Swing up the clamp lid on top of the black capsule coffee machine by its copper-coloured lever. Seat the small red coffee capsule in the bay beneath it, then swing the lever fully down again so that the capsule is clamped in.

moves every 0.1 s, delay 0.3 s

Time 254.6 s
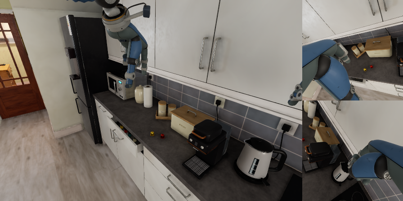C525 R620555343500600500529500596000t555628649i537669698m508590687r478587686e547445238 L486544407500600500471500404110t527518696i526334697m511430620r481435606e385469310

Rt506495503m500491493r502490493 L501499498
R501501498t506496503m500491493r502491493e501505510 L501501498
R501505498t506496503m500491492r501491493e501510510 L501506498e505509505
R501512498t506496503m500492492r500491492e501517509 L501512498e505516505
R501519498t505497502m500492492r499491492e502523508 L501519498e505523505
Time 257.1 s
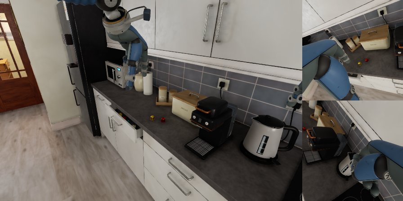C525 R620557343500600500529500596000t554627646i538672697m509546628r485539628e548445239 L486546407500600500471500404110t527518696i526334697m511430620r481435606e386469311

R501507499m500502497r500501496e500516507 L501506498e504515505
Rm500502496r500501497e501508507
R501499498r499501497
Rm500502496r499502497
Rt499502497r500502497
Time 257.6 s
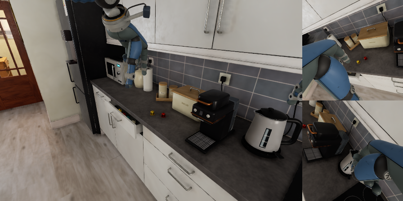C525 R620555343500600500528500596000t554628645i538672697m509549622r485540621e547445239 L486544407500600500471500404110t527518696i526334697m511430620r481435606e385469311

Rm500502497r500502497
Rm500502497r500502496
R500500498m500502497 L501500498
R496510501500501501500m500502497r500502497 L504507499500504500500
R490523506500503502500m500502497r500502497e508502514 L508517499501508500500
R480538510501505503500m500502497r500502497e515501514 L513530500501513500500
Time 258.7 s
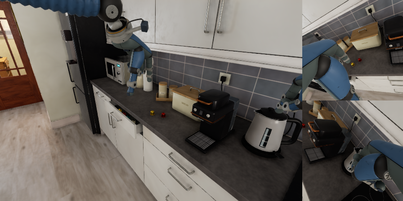C525 R613568348496600500535501594000t553628645i537673696m509557610r483547609e550445242 L490555407500600501456500410110t527518696i526334697m511430620r481435606e384473315

R468513502506502504500m500503497r500502497e550493491 L512524498501512498500
R471511501506502505500r500502497e568494491 L512522498501511498500
R470511502505502506500m500503497r500502497e584500492 L511523499500511499500
R468509503506501506500r499502497e588505497 L511525500500511499500
R466507504506501506500r499502497e577511504 L511526500500511499500
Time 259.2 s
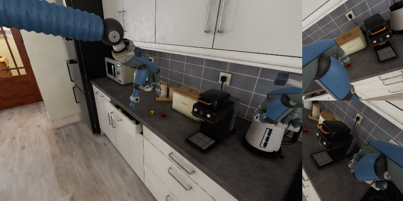C525 R596580351492599508541496591000t553628644i537673696m509562606r483551604e560443238 L496571408501600501435502424110t527518696i526333697m511430620r481435606e382484324

R462505505508501507500r499503498e568515510 L512527500501513498500
R453505507509502509500r500503498e568523519 L513534500501516498500
R445505510512502511500r500503498e574533531 L516541500501519498500
R440504514513502513500r500503497e568540542 L519546500501521498500
R439503517514503515500 L521548501501521498500
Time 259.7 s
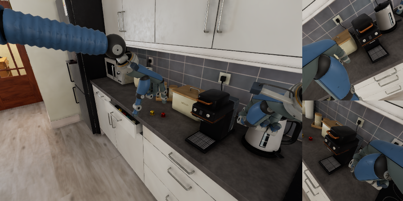C525 R581583354485597518545490589000t553628644i537673696m509564603r482555600e591444235 L501582408502600501423502437110t527518696i526333697m511430620r481435606e382493331

R440503518514503517500r500503498 L521548500501521498500
R441503517515503518500r500502498 L521548500501521498500
R444504516515503519500 L525549502501518498500e524552528
R449505515515503520500 L532549504500514498500e533550528
R456507514515503520500 L539548506500508499500e542541526
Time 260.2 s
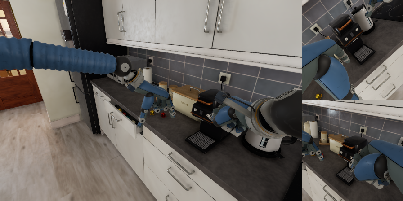C525 R555584363471588539553481583000t553628644i537673696m509564603r482559596e614458249 L509602409503600501407504464110t527518696i526333697m511430620r481435606e385510342

R463507512514504520500 L543545506e545533522
R469507510514504521500 L543540506e544527518
R474506509514505521500 L538534505e541525515
R480506508513505520500 L531526505
R485505508513505519500 L523519503
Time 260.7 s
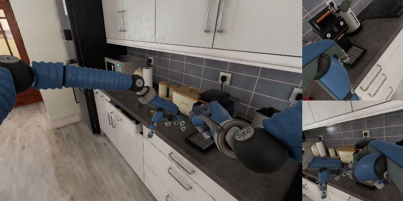C525 R534584371454566559564478574000t553628644i537673696m509564603r482560595e618476273 L524624411504600500402504480110t527518696i526333697m511430620r481435606e398528352

R490504509513505519500 L514511501
R494503511513506519500
R499503512512507520500
R501501511512507520500
R504499510512507519500
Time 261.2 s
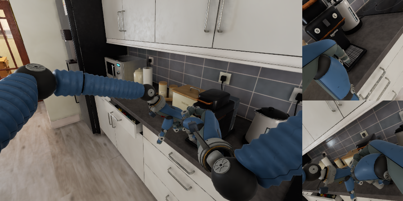C525 R526584376445538575575484564000t553628644i537673696m509564603r482560595e617498291 L535634413504600500402504480110t527518696i526333697m511430620r481435606e411534356

R508498510512507518500 L500498499
R516501512510506515500
R523507515507505512500
R527512516
R524512513502501503500
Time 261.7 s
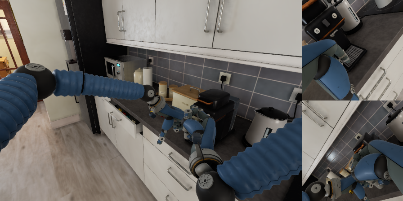C525 R528582382447508585585496553000t553628644i537673696m509564603r482560595e616518301 L535634413505600501402505480110t527518696i526333697m511430620r481435606e411534356

R516508507
hold
hold
hold
hold
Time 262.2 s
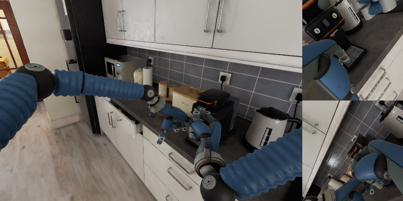C525 R537585388449499586586500551000t553628644i537673696m509564603r482560595e621526301 L535634413505600501402505480110t527518696i526333697m511430620r481435606e411534356

hold
hold
R500498499 L501497497
R500498500
L501496497
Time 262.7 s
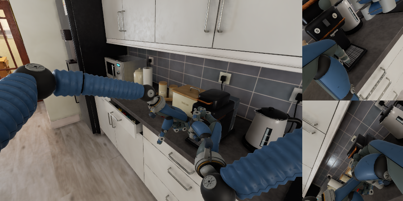C525 R538586388450500587587500550000t553628644i537673696m509564603r482560595e621526301 L535634413505600501402505480110t527518696i526333697m511430620r481435606e411534356

hold
hold
hold
hold
hold
hold
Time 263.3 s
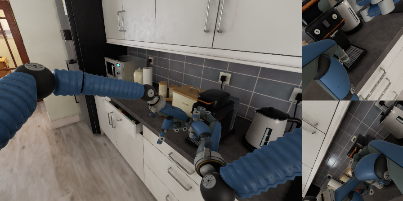C525 R537586388450500587587500550000t553628644i537673696m509564603r482560595e621526301 L535634413505600501402505480110t527518696i526333697m511430620r481435606e411534356

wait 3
R504499501 L506505501
R509499504 L511512502
R513499507 L511516502
R514499508 L506515500
R513499508 L500512499
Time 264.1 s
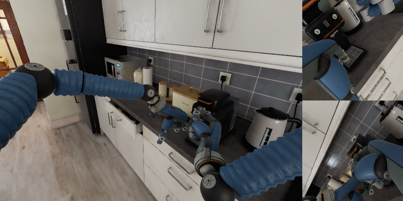C525 R538586389450500587587500550000t553628644i537673696m509564603r482560595e621526301 L535634413505600501402505480110t527518696i526333697m511430620r481435606e411534356

R512498506 L497511497
R509495504 L495513497
R506491503 L495515497
R502487501 L494514497i501502501
R501486500 L495513497
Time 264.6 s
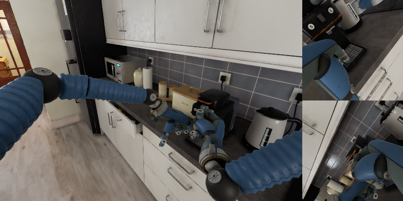C525 R543586392450499586586500550000t553628644i537673696m509564603r482560595e625525299 L538639414506600501402506480110t527518696i526332697m511430620r481435606e414538357

R501484500500501499500 Li501505502
R501483500t500502497i505499501 L497510497i501507503
R502480500i507499501 Li501509503
R503479500t500501497 L497509496499499506500i501511503
R504483501i506499501 Li501510503
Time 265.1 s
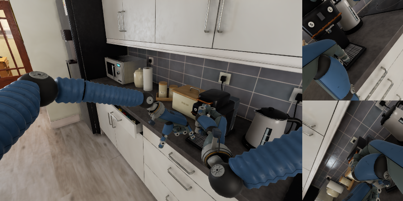C525 R544582393450500587587502550000t553628644i533672696m509564603r482560595e627522297 L537641414510599502403510480113t527518696i527328695m511430620r481435606e411541357

R505484502 Li501509503
R504488502t499502496i503500500 L496511496i501508503
Ri499501500
Ri496500500 Li501508503
R500499499t499502496i493499500
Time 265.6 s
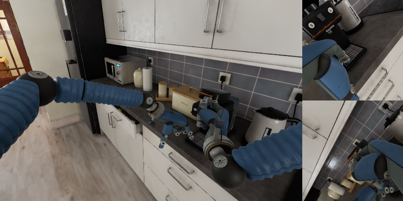C525 R545575395450500587587500550000t554628643i541671697m509564603r482560595e628517295 L537641414511599503403511479110t527518696i527333697m511430620r481435606e410540357

Ri496499500 Li501510503
R501497499t500502496i500499500 L496508497t500496501
R505489503500499501500i503500500 L494498496t500489502i500515504e512499502
R510478507 L492484496i500519503
R516465510500498501500 L489469500498498505500t500486500i500523503
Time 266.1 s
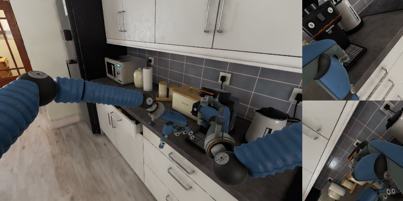C525 R546573395450500587587500550000t553628642i535673696m509564603r482560595e628516294 L537641414511599503403511479111t527518696i526331697m511430620r481435606e410540357

R521455511500497500500i503504499 L488459505497494503500t499489500i500517502
R528452514500497499500i504506498 L488463515497488499500t500490499i500513500
R533453518501497499500i505505498 L488478523496484497500t500488500i500513500
R539459523501497499500i504501500 L488493530496480495500t500487500i500511500
R542466526500497499500i502499501 L488498534496479494500t500487500i500512500e503505502
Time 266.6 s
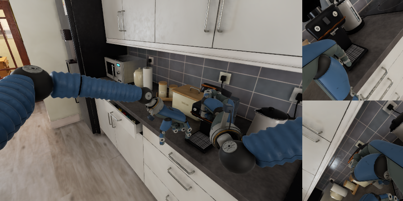C525 R550564398449500586586501551000t553627643i537672697m509564603r482560595e633510287 L533634414508600502403508476082t527500698i526353700m511430620r481435606e408534355

R541473526500497499500i500497501 L488497533496479494500t500489500i500512500
R538479523i499493503 L487496532496479494500t500490500i500512500
R531486518501499499500i498494502 L488496530497478494500t500491500i500505500
R524492512i497497501 L488497531497478494500t500502500i500501500
R516497502 L488497531497478494500t500495499i501508499m500500498r500500498
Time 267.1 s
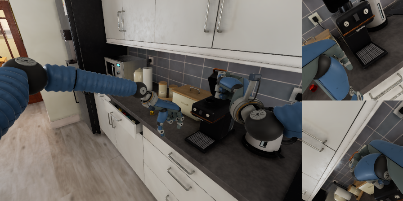C525 R565548408444500583583501556000t554628642i539674696m509564603r482560595e644502272 L529629426515599498414512450054t527482698i526373700m511430620r481435606e406529354

R512499492500501500500i499501500 L488497531497479494500t500498500i500503500m500499500r500500501
R511501481i501503499 L488497531497479494500t500494500m500500501r500500501
R513501474i503503499e516508485 L488496531498479495500t500493500i500505500m500500499r500500499
R517502469i503501500 L489496531498478495500t500498500i500499500m500500501r501500500
R519503469i501499501 L489496530497478495500r500500501
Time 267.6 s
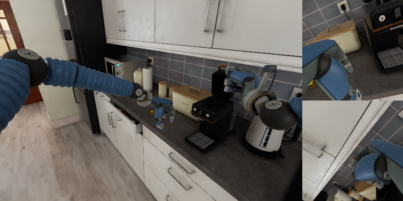C525 R575545412443500582582500557000t553627642i536671697m509564603r482560595e649503266 L525628440525597497435514425041t527473698i527382699m511430619r482435606e409523353

R517503472i500498501 L489497530497478495500i499497500m500500501r500500501
R513503477 L488496531497478495500
R506501486i500498501 L488497531498478495500
L488497532498478495500
L488497531498478495500
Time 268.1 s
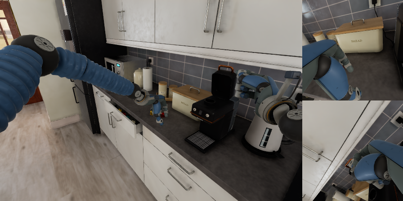C525 R582547401444500583583500556000t553628641i538674696m509564603r482560595e656505256 L520627455534594500464513408039t527470698i527380700m511430620r482435607e421514353

R498499499 L488497531497478495500
L488497530497478495500
L489497530497478495500
L489498529497478495500
L489498529497478495500
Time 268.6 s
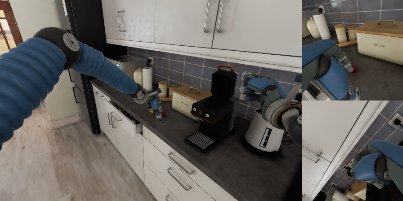C525 R584547398443500582582500557000t553628642i537673696m509564603r482560595e659506253 L516626469542591507495509401039t527470698i526380700m511430620r482435607e438510351

L491500527498480496500e533530502
L494504522498482496500
L499512511500488498500
L503517501
L505515495
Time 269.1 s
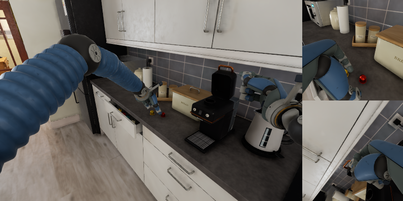C525 R584547397443500582582500557000t553628642i537673696m509564603r482560595e659506253 L512625483547587514527501404039t527470698i526380700m511430620r482435607e451515350

R499498498
L500502497
hold
hold
hold
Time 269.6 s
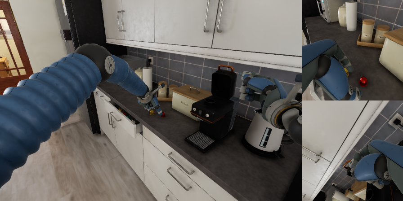C525 R584547397443500582582500557000t553628642i537673696m509564603r482560595e658506253 L513631486547586519537500407039t527470698i526380700m511430620r482435607e459520350

hold
R498498499
R497498499
hold
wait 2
L506506503t500495500i500503500
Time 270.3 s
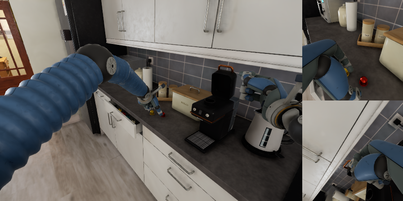C525 R584547397443500582582500557000t553628642i537673696m509564603r482560595e659506253 L513631486546587519537501407039t527470698i526380700m511430620r482435607e460520350

R498498499 L513514508499500500500t500493500i500505500
L519521512t500493500
L519521513t500494500i500505500
L517515510t500494500i501505500
L514509506t500495500i501505500
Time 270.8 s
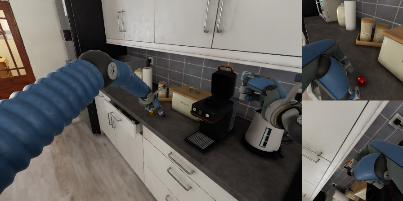C525 R583547398443500582582500557000t553628642i537673696m509564603r482560595e658506253 L516634488546587518537500407032t527465698i527383700m511430619r482435607e460524351

L508503501t500496500i500505500
R499498498 Lt500497500i500504500
L500498497t500497500i500505500
Lt500497500i500505500
Lt500497500i501505500
